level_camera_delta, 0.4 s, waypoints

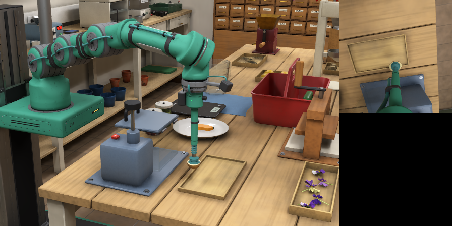R 69 546 1179, 1 100 -2, -39 -1 -92, 0. Camera 612, 0 32 95, 100 0 0

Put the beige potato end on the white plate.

R514496641
